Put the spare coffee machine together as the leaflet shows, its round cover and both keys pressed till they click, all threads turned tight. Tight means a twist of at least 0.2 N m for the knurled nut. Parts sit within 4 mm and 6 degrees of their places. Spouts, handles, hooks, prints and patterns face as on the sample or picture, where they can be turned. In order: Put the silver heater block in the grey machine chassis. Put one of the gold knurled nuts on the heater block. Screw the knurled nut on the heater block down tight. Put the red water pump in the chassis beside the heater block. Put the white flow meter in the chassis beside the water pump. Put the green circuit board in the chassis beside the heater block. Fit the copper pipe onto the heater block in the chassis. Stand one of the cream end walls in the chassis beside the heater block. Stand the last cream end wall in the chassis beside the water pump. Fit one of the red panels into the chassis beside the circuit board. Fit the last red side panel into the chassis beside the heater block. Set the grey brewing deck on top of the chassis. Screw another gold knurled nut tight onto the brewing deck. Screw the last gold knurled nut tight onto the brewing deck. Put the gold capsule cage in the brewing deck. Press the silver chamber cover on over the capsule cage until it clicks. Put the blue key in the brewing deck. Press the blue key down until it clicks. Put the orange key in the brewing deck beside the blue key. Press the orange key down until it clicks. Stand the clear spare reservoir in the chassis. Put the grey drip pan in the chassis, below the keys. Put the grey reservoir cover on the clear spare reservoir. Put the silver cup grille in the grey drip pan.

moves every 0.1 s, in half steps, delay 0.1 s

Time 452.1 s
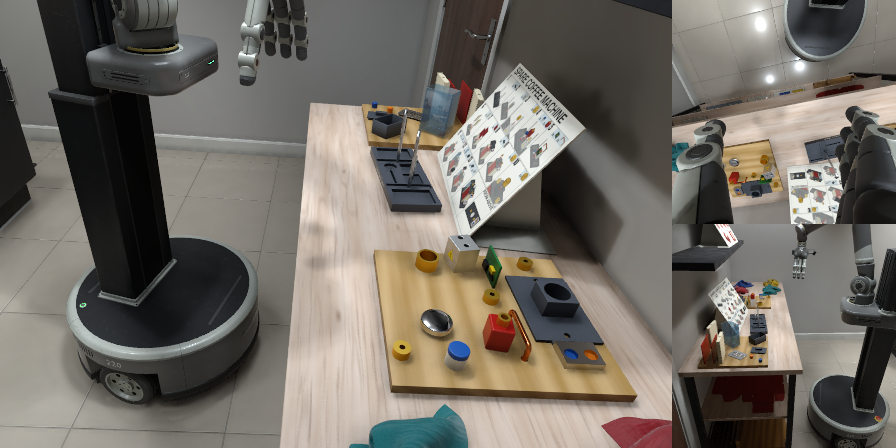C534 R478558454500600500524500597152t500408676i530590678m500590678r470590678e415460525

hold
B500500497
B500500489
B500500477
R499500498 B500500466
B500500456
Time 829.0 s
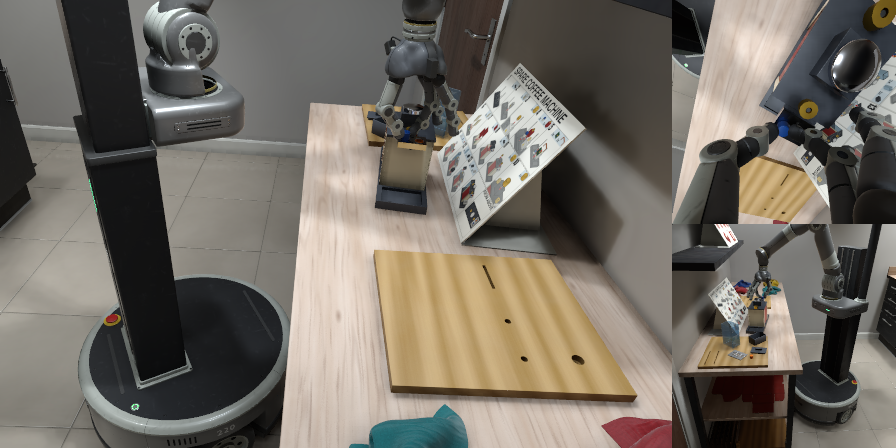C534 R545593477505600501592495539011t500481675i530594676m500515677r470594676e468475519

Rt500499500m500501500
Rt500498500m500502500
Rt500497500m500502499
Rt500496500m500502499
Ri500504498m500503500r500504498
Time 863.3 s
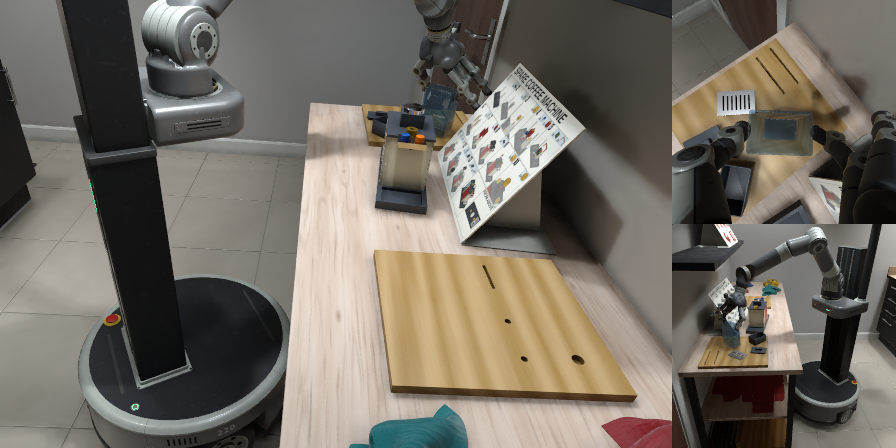C534 R586602576531588535577498437078t500444676i530614665m500545678r470614665e475498556

Rt500522498i500492505r500492505
Ri500492505r500492505
R500496500i500492505r500492505
R500482500i500492504r500493504
R497466497
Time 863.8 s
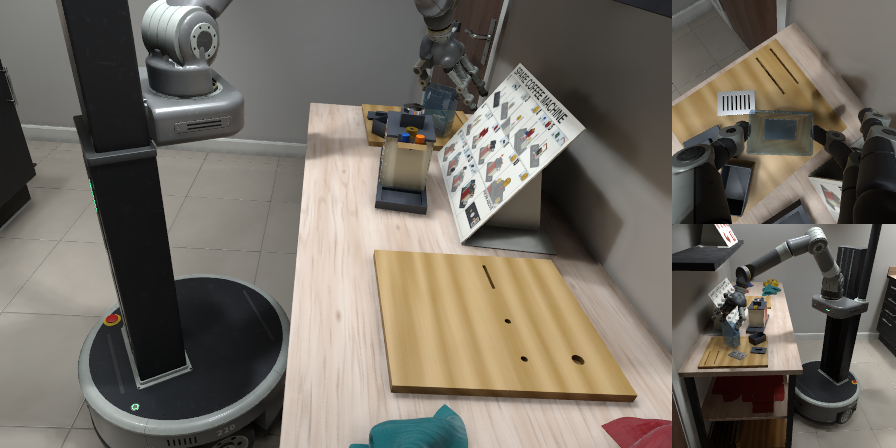C534 R586601576531588535577498437078t500444676i530602673m500545678r470603673e475498556

R490446482500496500500e484476485
R479432463498488501500i500496501r500498501e480462467
R461438433500478500500e480448443
R446458410501470502500
R438482398501466502500
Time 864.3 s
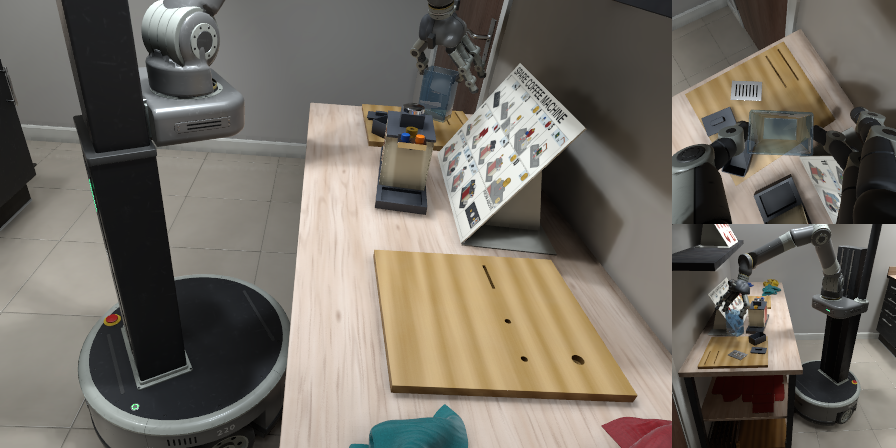C534 R579586565527588539584497446078t500444676i530595676m500545678r470599675e470489548

R438500398498464501500
R438520400498466501500
R439536405500468503500
R447544414500470503500
R456546427501474502500e527504476
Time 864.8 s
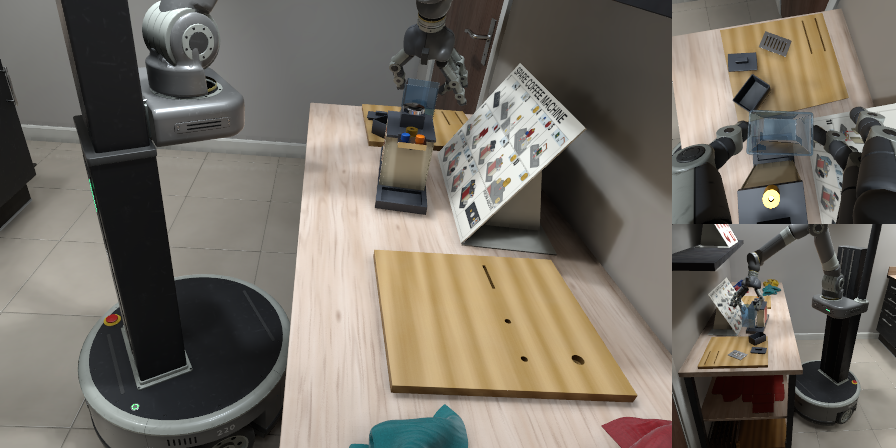C534 R562590538514588545597497476078t500444676i530595676m500545678r470598675e470479529

R469540452501484502500
R485532476498492501500
R493518492
R499504498
hold
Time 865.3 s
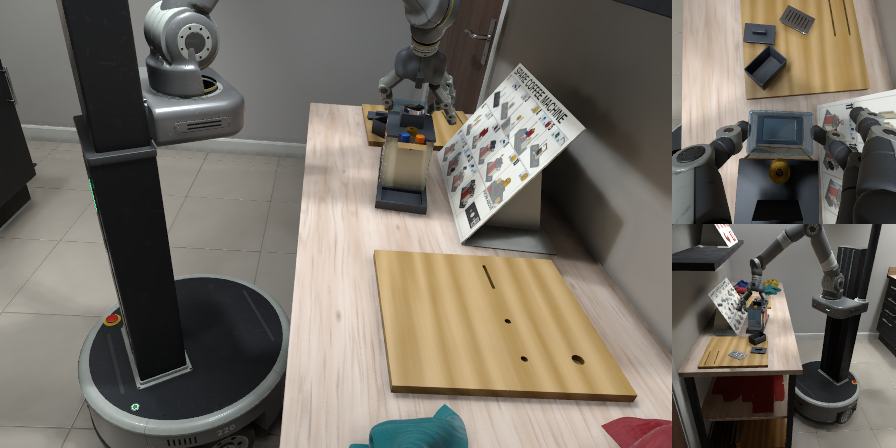C534 R557599529508588547599498487078t500444676i530595676m500545678r470598675e475481525

hold
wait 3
R505502503494500505500
R509504508489502512500
R508508506492502509500
R504508502
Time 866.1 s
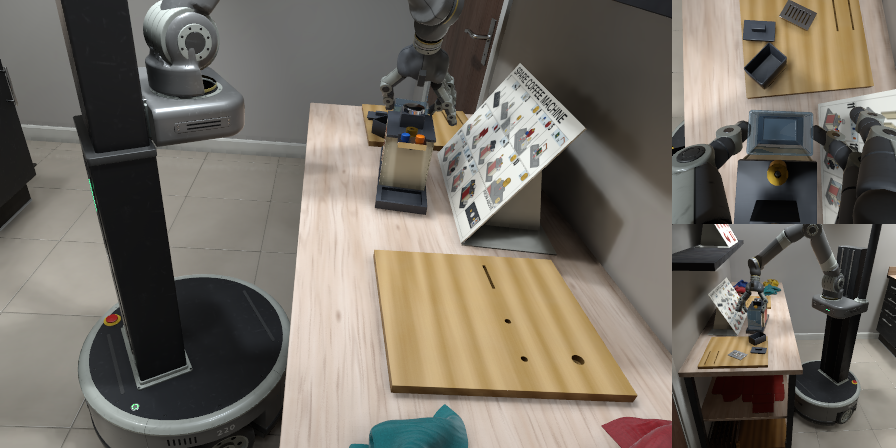C534 R558599530505590543599502486078t500444676i530595676m500545678r470598675e477482528

R499504498
R500502500
R504502505
R508502506
hold
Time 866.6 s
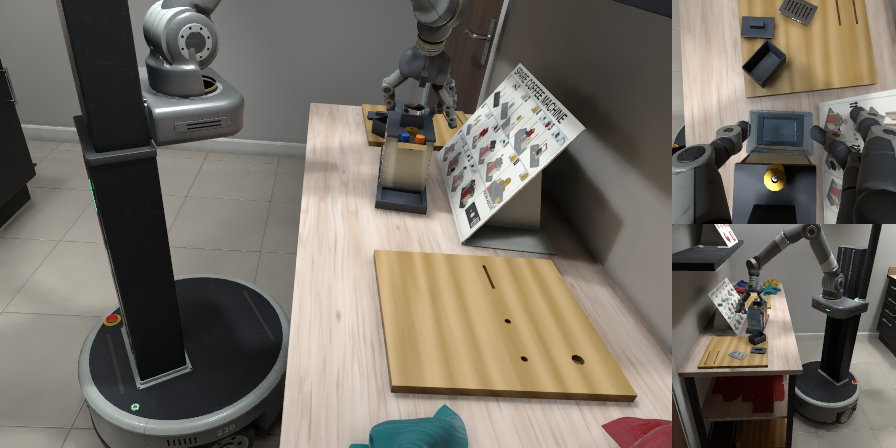C534 R558600531504591542599503486078t500444676i530595676m500545678r470598675e478483529

R500502500502500499500
R495502494503500495500
R494504490505500493500
R494508490508500493500
R492510491506500495500
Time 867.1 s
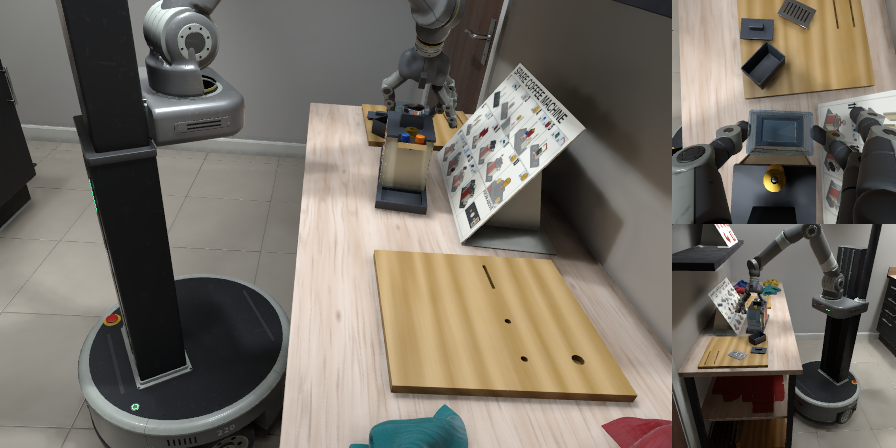C534 R558600530506590544599501486078t500444676i530595676m500545678r470598675e478483527

hold
R499510496
R500510497500500500500
hold
hold
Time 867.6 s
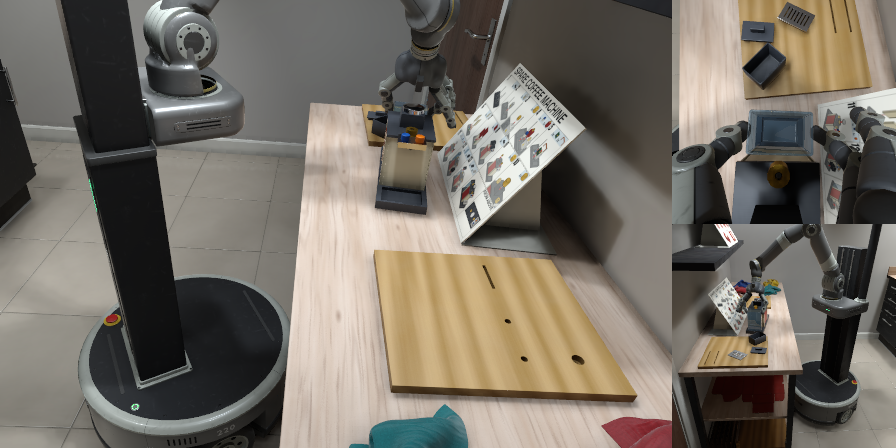C534 R557601529508588547599498486078t500444676i530595676m500545677r470598675e477482525

R500504497
R500498497
R500492497
R502488499
R501488502
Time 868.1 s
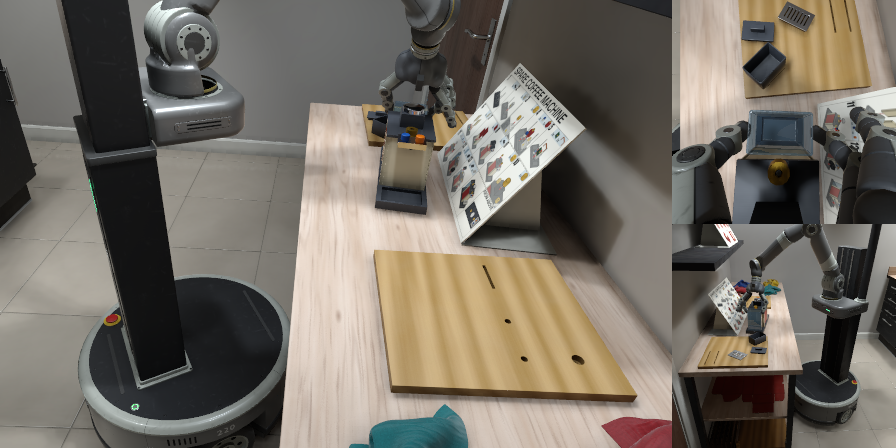C534 R557600529508588546599498486078t500444676i530595676m500545678r470598675e476481525

hold
hold
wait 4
R497502505493500495500
R495502510486500493500
R494502508490500495500
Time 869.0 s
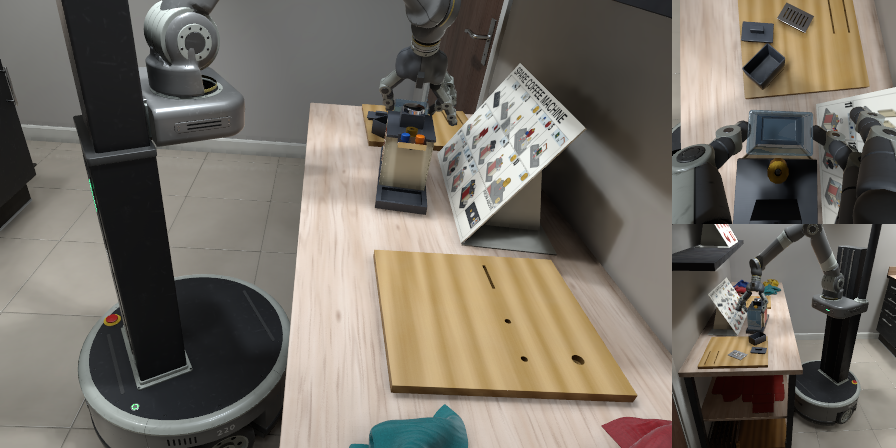C534 R557599529509589545599497486078t500444676i530595676m500545678r470598675e475480525

R498506501
R502506499
R498504501
R494502505
R494500508
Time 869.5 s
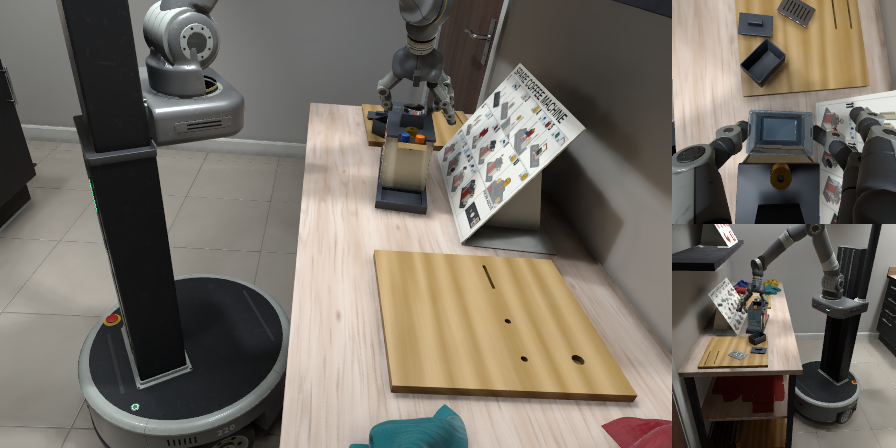C534 R557600530511590541599494486078t500444676i530595676m500545678r470598675e472480527

hold
R500502500501500502500
R502502493505500503500
R504506489507500505500
R505508490508500506500
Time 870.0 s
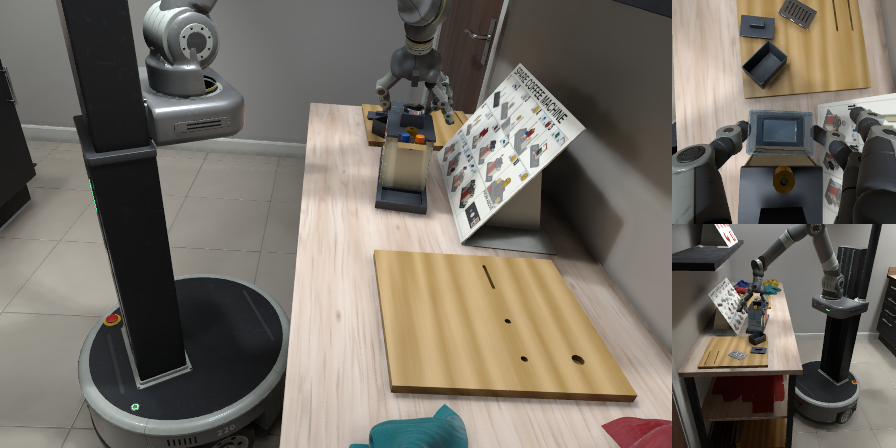C534 R556600531511590542599495486078t500444676i530595676m500545678r470598675e473480526

R505510490507500505500
R502510493504500502500
hold
hold
R500504494
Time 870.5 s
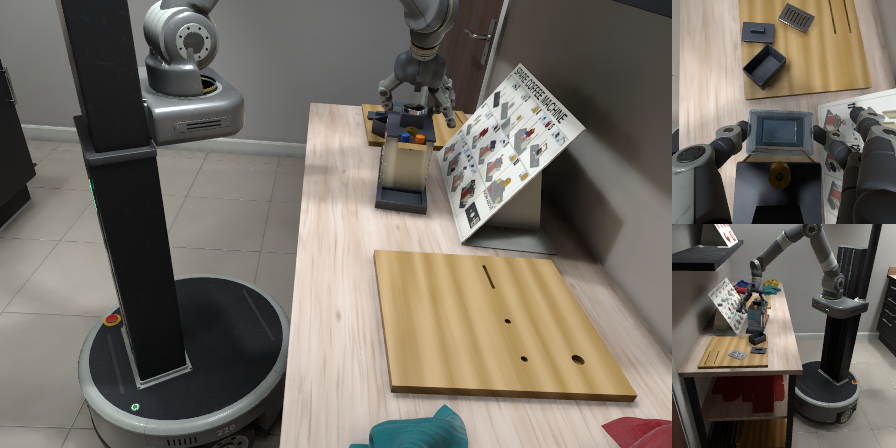C534 R557601530509588547599498486078t500444676i530595676m500545677r470598675e477481525

R500496494
R500492497
R500488500
hold
hold
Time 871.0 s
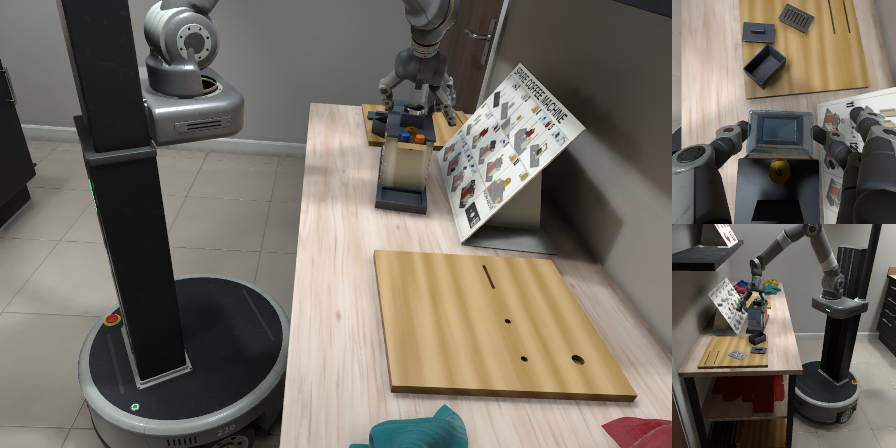C534 R557599529508588547599498486078t500444676i530595676m500545678r470598675e476481524

hold
hold
R500498500
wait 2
R504500505494500505500
R508502509488500510500
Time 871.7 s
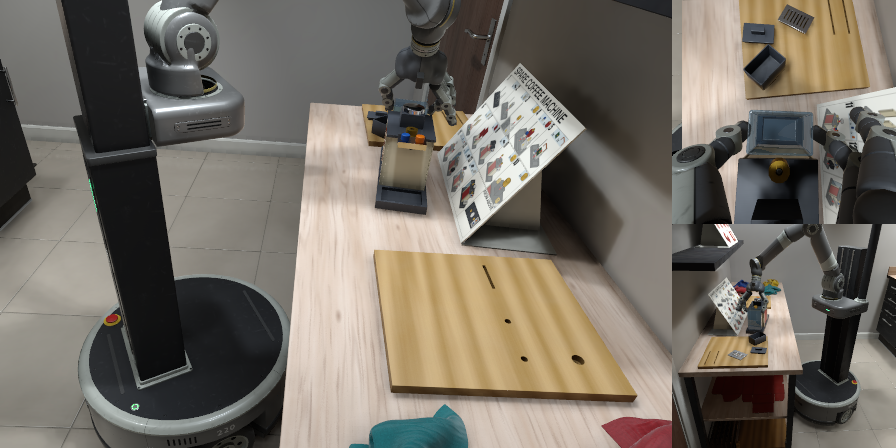C534 R557599529508588546599499486078t500444676i530595676m500545678r470598675e476481524

R506506510
R503508503497500503500
R500504497
R500502500
R504502505
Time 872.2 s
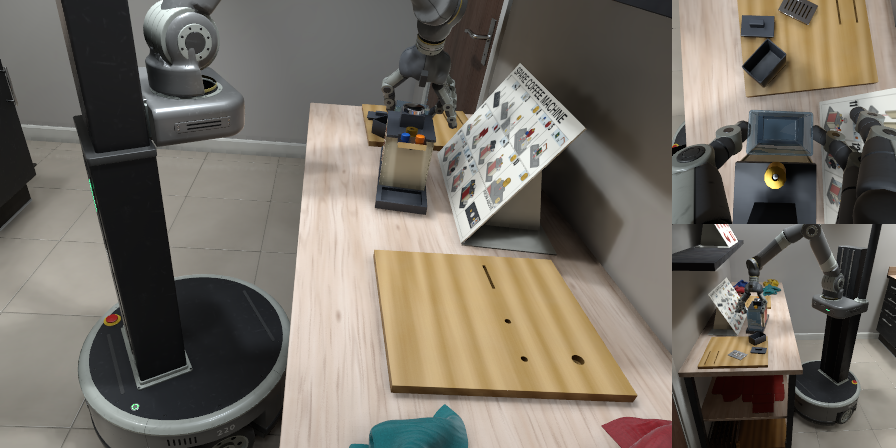C534 R558600530504591542599503486078t500444676i530595676m500545678r470598675e477483528

R508500506
R505500503
R500500500502500499500
R495502494505500496500e499498498
R494506490508500493500
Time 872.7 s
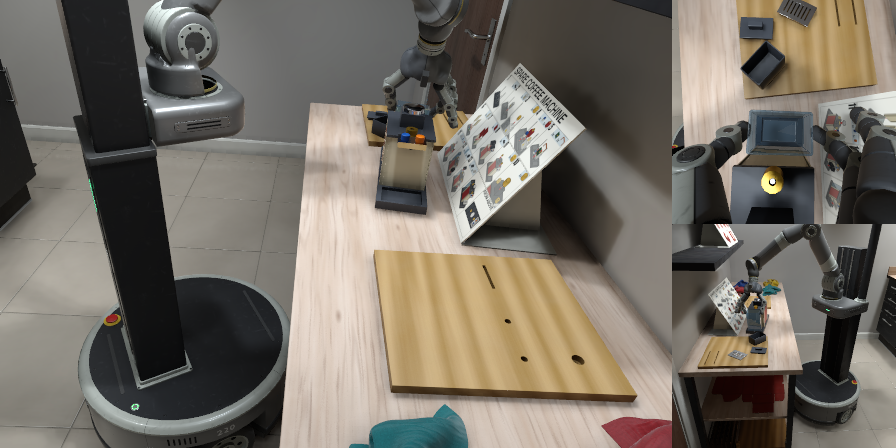C534 R559600531504591542599502486078t500444676i530595676m500545678r470598675e478483528

R492508491508500493500
R492510491506500495500
R495510494
hold
hold
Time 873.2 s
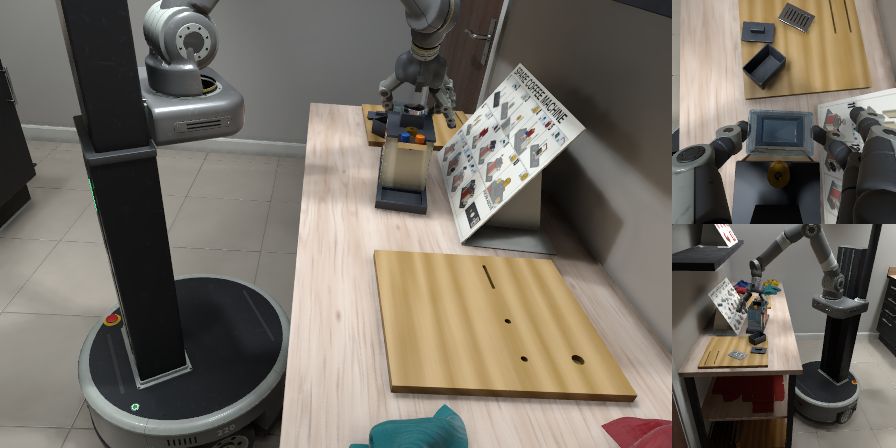C534 R557601529508588547599498486078t500444676i530595676m500545677r470598675e477482525

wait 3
R500504497
R500500497
R502496499
R502494499
R500494500
hold
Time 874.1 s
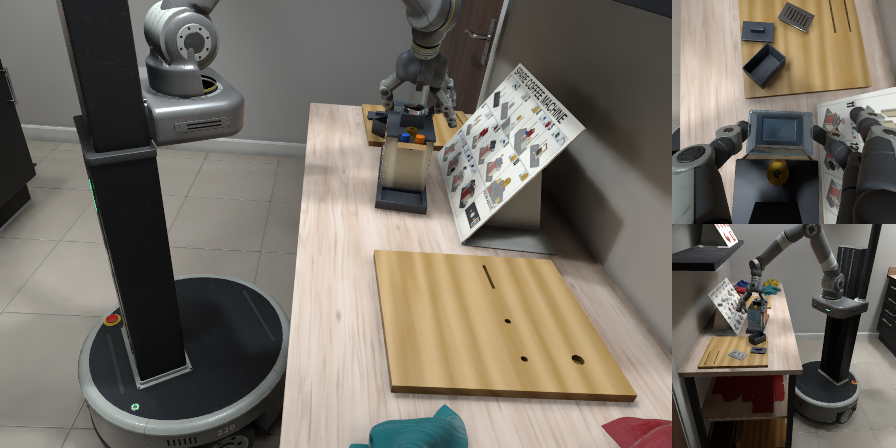C534 R557600529508588547599499486078t500444676i530595676m500545678r470598675e477481525

hold
hold
R495500504496500495500
R494498508491500492500
R494500508
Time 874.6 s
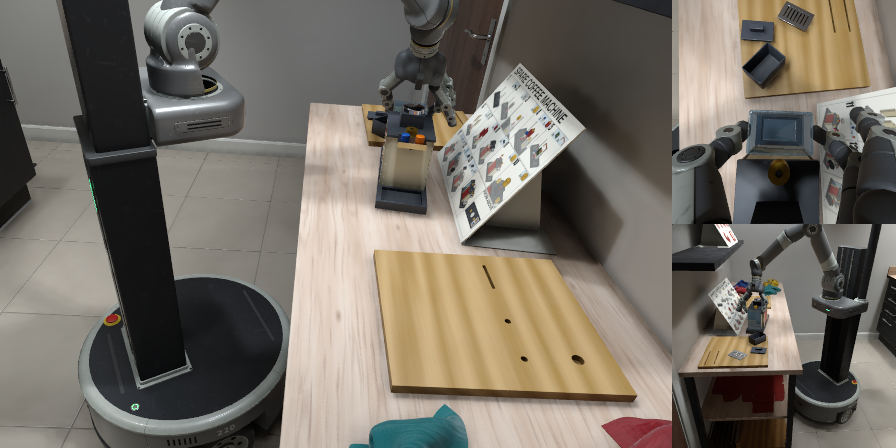C534 R557600529510589545599496486078t500444676i530595676m500545678r470598675e475481525

hold
R502504499
hold
R497498503
R495498504
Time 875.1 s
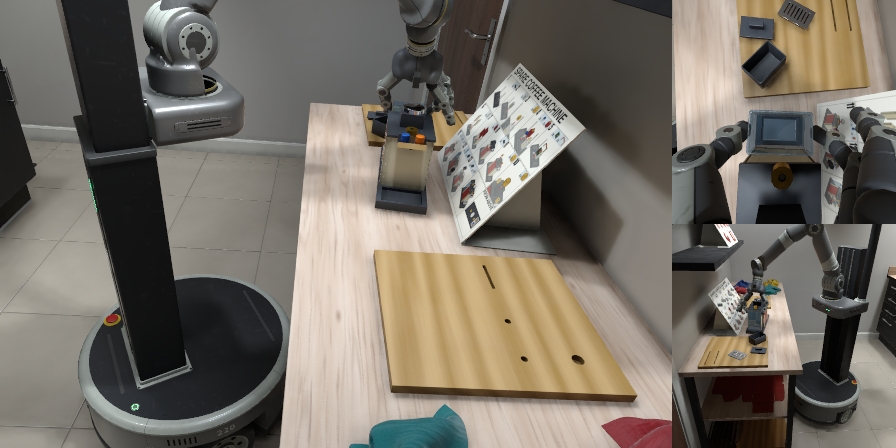C534 R556600530511590543599495486078t500444676i530595676m500545678r470598675e473480526

R497500503
hold
R500502500500498500500
R500502497501498502500
R500502497
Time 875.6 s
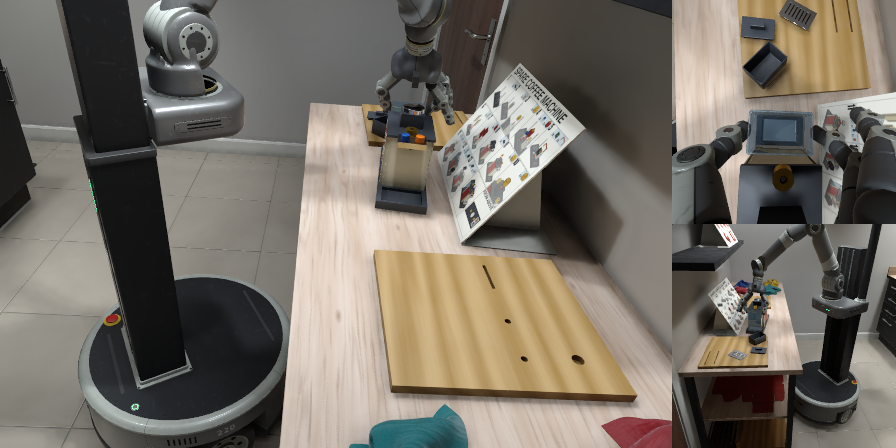C534 R556600531511590543599495487078t500444676i530595676m500545678r470598675e473480526

R502502496503502503500
R502502496504502502500
R502504496504498502500
R503504495504498502500
R503506495504500502500
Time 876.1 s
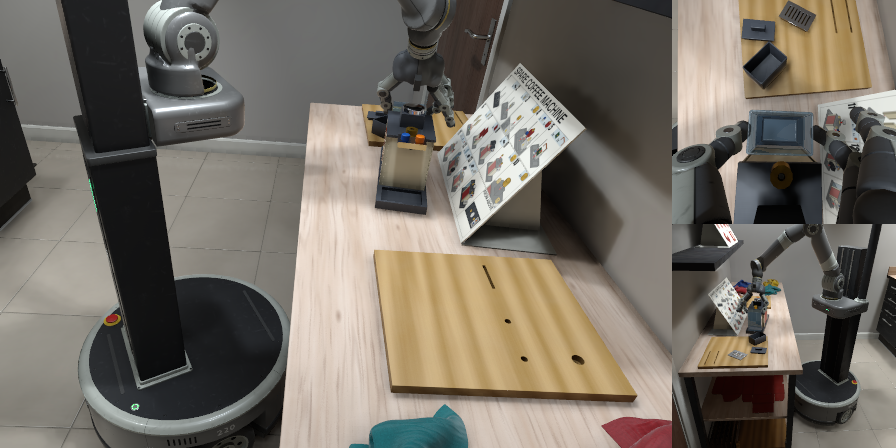C534 R557601529509588546599497487078t500444676i530595676m500545678r470598675e475481525

R502506496
hold
hold
hold
R500504497501500502500
hold
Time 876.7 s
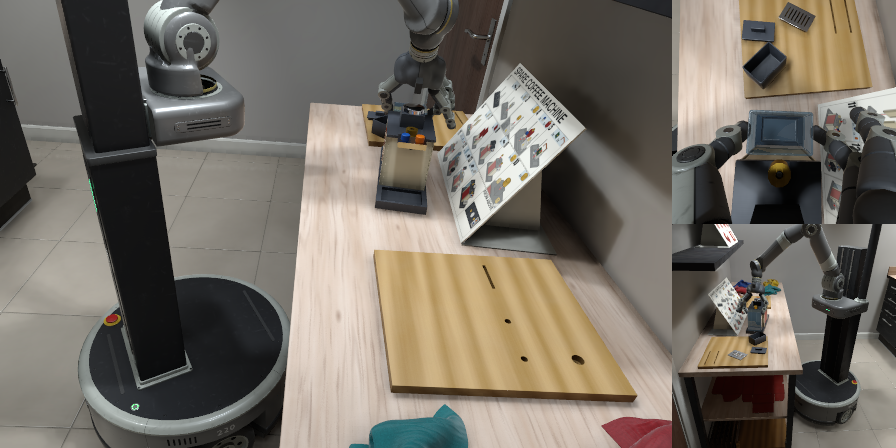C534 R557601529509588547599497486078t500444676i530595676m500545678r470598675e477481525

R500506500
R498506504497502500500
R500508503
R500506500500500500500
hold
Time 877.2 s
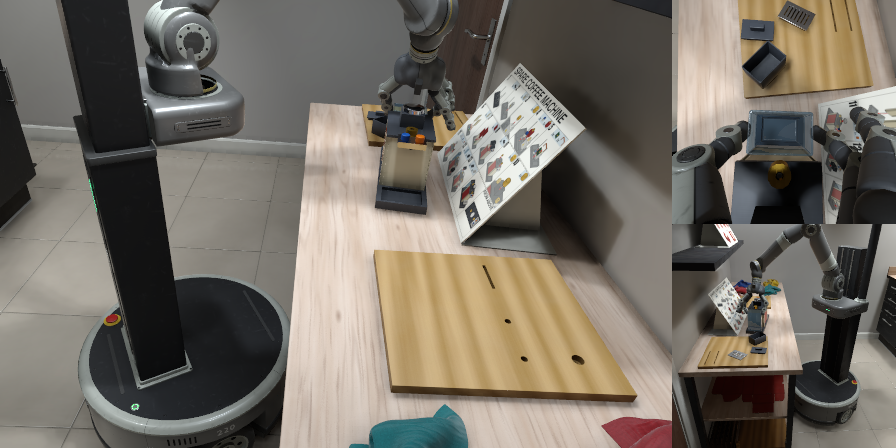C534 R557602529509588547599498486078t500444676i530595676m500545678r470598675e478482525

R500504500
hold
hold
R500500500
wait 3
Rt500513499m500481497
Rt500502500m500497500
Rt500499500m500501500
Rt500498500m500502500
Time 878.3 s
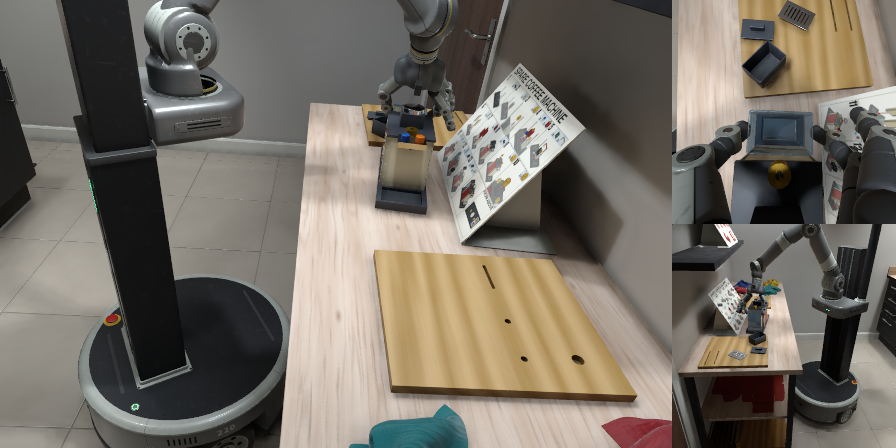C534 R557602529509588547599498486080t500443676i530595676m500546678r470598675e478482525

Rt500497501m500503500
hold
R500496500t500497500i500502499m500503500r500502499
R500484500t500496500i500512494m500508500r500511494
R500472500t500496499i500520489m500511500r500516490
R500468500r500519487
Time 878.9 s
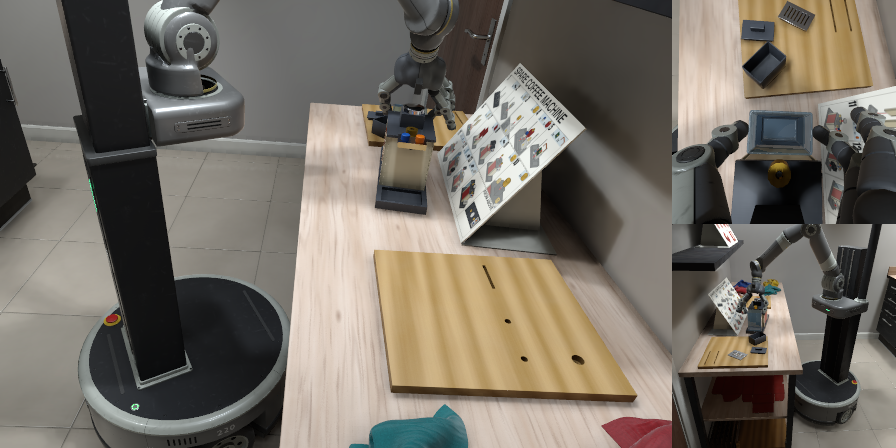C534 R557601529509588547599498486088t500439676i530597675m500551678r470601674e477481524

R500472500t500499499i500518488m500505500r500516488
R502486499t500502500r500511491
R502496499i500509493r500507494
R500500500
Ri500503497
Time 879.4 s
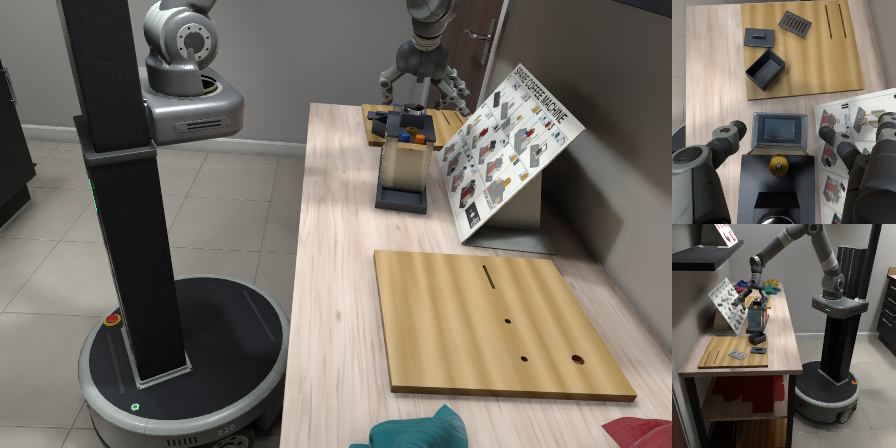C534 R557595529509588547599498486099t500437676i530622660m500559678r470622659e474479523

hold
Rt500498500m500503500
R498492501499504498500t500489500m500511500
R498482504497510500500m500511500
R496480514491524502500m500509500
R496486520483540504500
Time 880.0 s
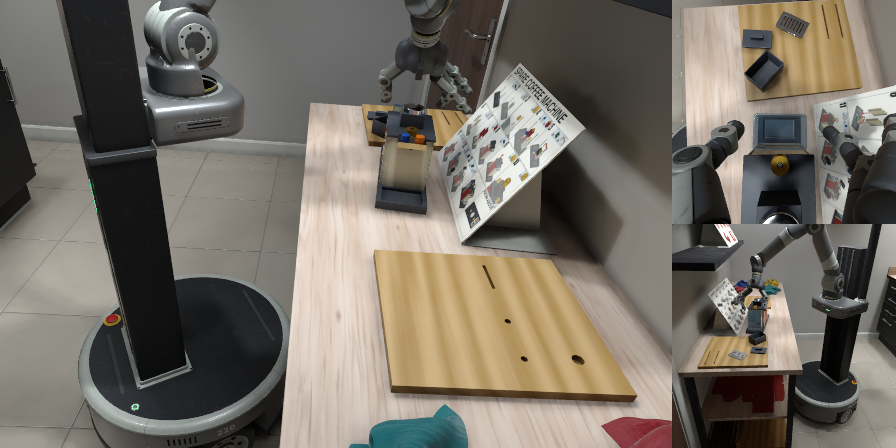C534 R557593529511588546598498482113t500431676i530625657m500567678r470624657e471478523

R493490525481548506500
R493492525480550507500e447496549
R495494525479550510500e457510566
R495494528479554513500e466522580
R495492528481558514500e475536593
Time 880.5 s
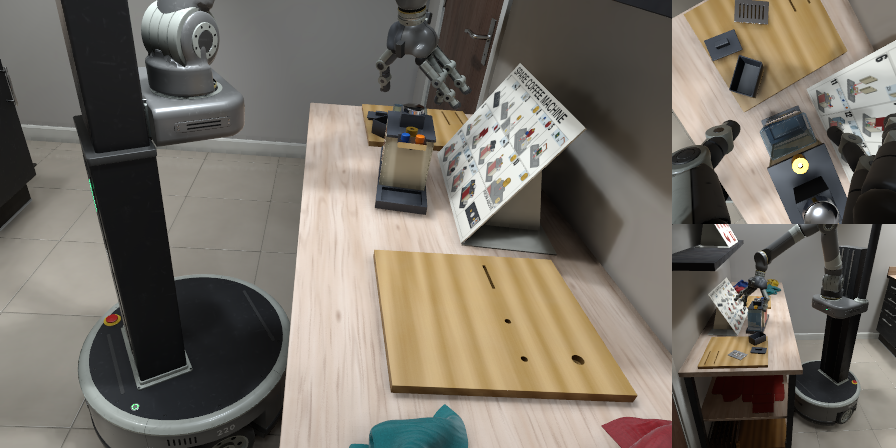C534 R555591535520595523581497442120t500428676i530625657m500571678r470624657e457476534

R496492530483558517500e487552598
R496494532486560520500
R496498532487560522500
R496502532490560525500
R495506534494560524500
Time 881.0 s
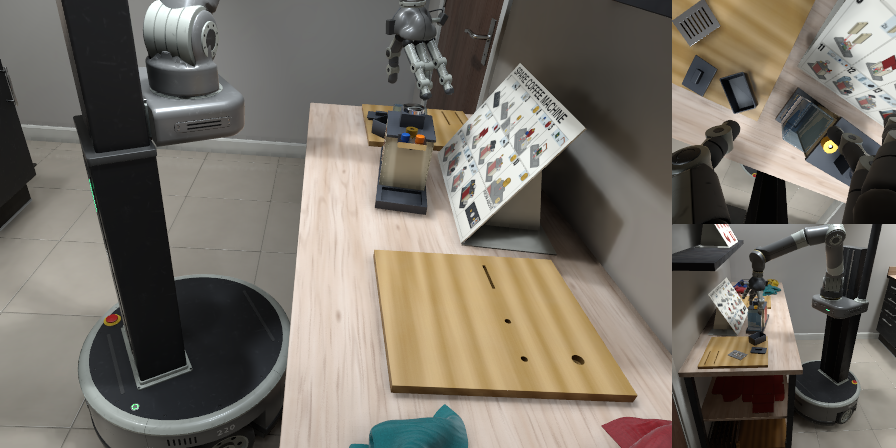C534 R554589542509600499537496407120t500427676i530625657m500571678r470624657e455490559

R493510538497560524500
R490514543501560523500
R488522550506562522500
R485530556510562521500
R481538561513562518500
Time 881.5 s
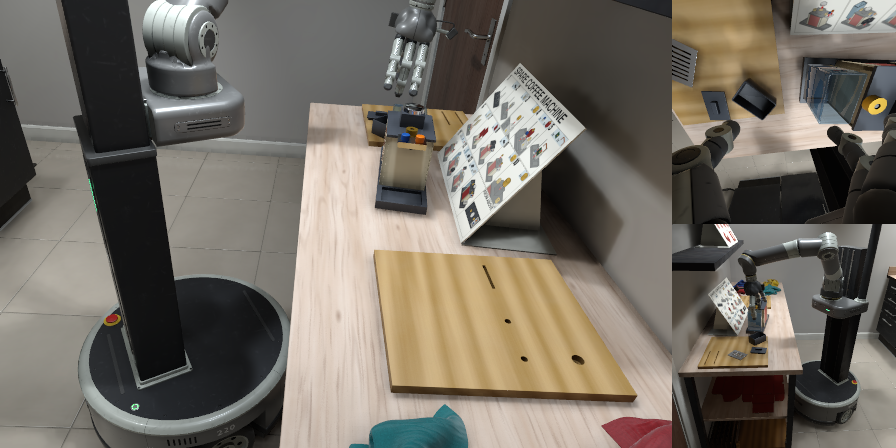C534 R551592554486599498479495402120t500427676i530625657m500571678r470624657e464504568

R482542565516560518500
R489544554522554523500e535536507
R506538529530542532500
R522538504534528537500
R529548488532512531500
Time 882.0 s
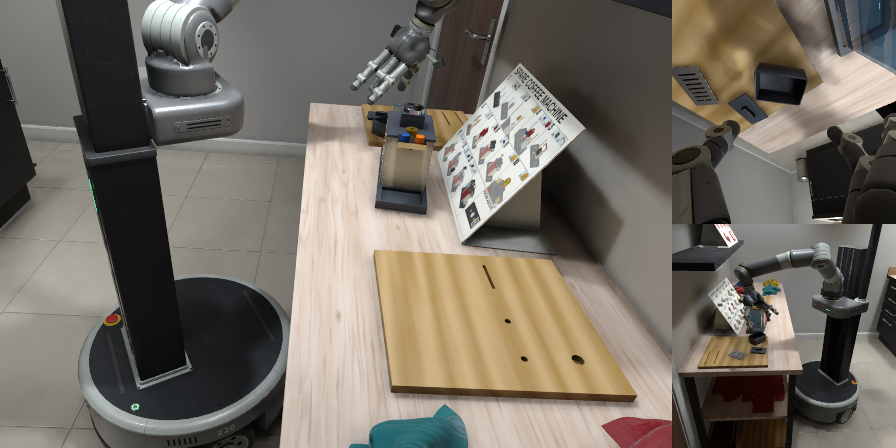C534 R547603570469591526432498426120t500427676i530625657m500571678r470624657e475514570

R522556483524502522500
R511550491513500509500
R503534497
R499516498502500499500
hold
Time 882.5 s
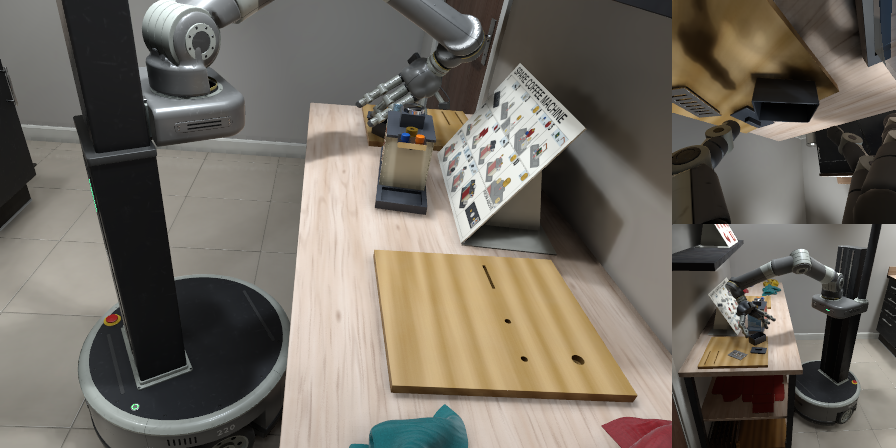C534 R552615568456579543429498430120t500427676i530625657m500571678r470624657e493522560

hold
R500498500
hold
hold
hold
hold
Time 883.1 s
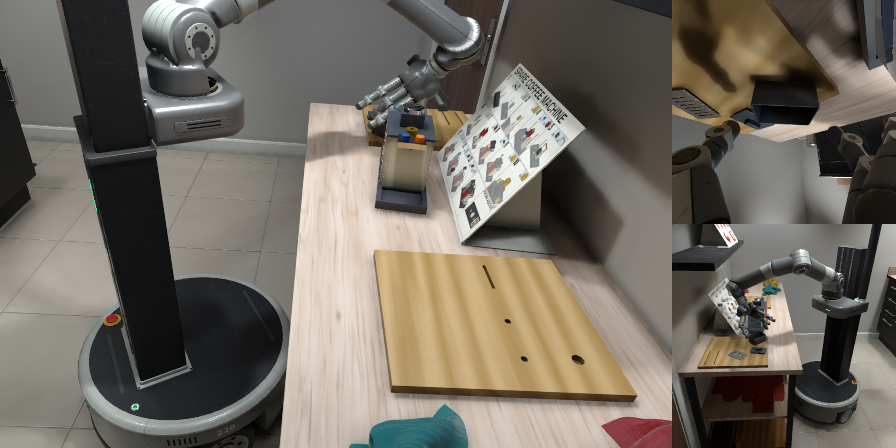C534 R552616568456579543428499430120t500427676i530625657m500571678r470624657e494523560

hold
R499510498t500509500m500493500
R497520497500502500500t500515500m500488500
R499528498t500513500m500488500
R500528500t500507500m500488500
R500526500t500503500m500488500
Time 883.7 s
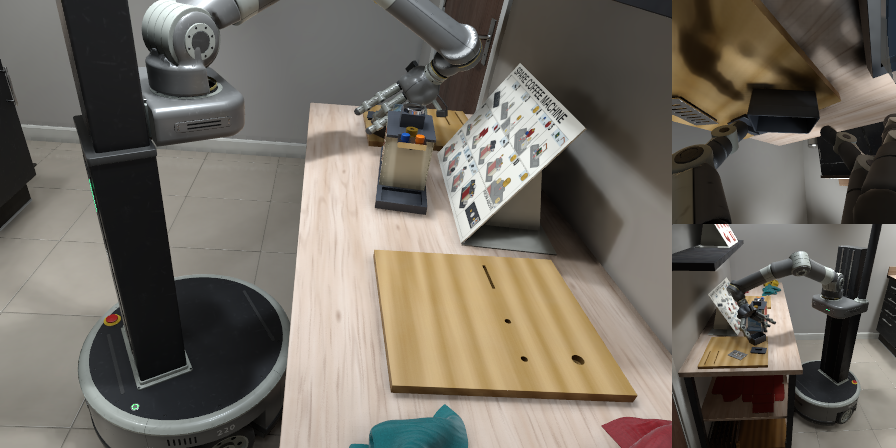C534 R551620567457579544428499431097t500439676i530625657m500560678r470624657e494525561

R499520498t500503500m500488500
R499512498t500506500m500495500
Rt500508500m500495500
Rt500501500i500499501m500493500
Rt500509500i500494505m500478497r500494505
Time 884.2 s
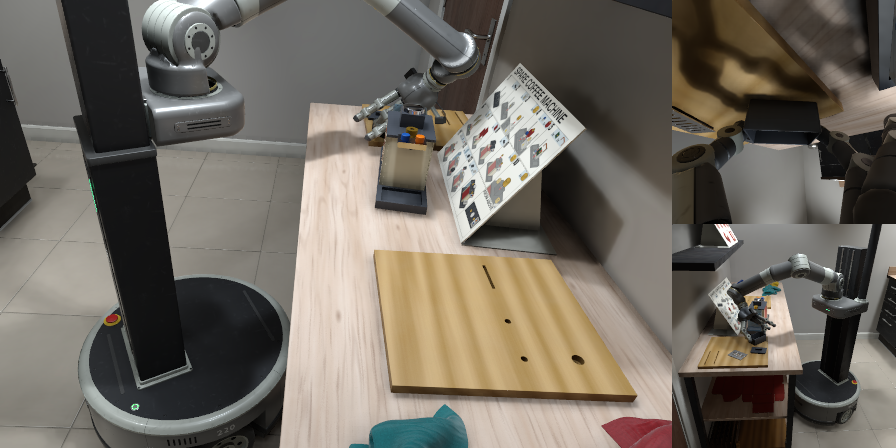C534 R551624567457579544428499431085t500443676i530625657m500551678r470624657e495527561

R500500500t500518498i500493506m500464492r500493506
Rt500523498i500492506m500463491r500492506
Rt500526497i500492506m500462491r500492506
Ri500492506r500492506
Rt500526497i500492505r500492505
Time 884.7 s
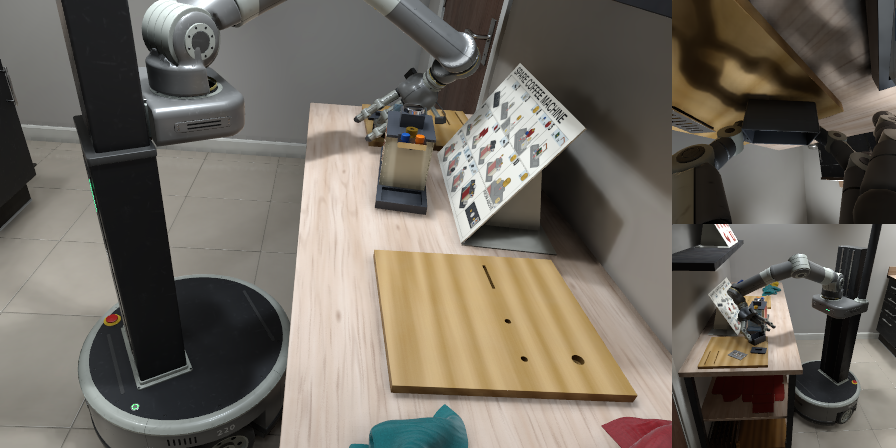C534 R551624567457579544428499431082t500442676i530615664m500547678r470615665e495527561

Ri500492505r500492505
R500496500i500492505r500492505
R500484500i500492505r500492505
R500466500i500492505r500492505
R500438500i500491504r500492504e486466493
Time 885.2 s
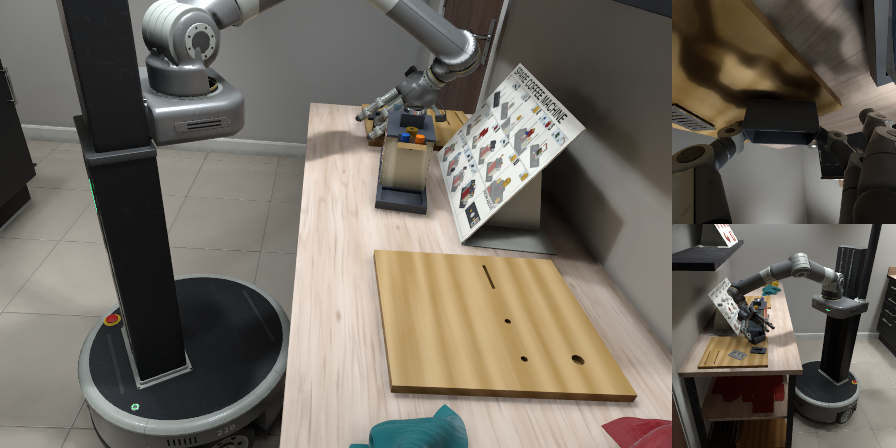C534 R551622567457579544428499431081t500443676i530603672m500547678r470603672e495526561

R494418500498502501500e476452494
R466414500493512504500i500495502e450438506
R435420498487524506500r500497501e422434523
R407448490485536510500
R394480475485540513500
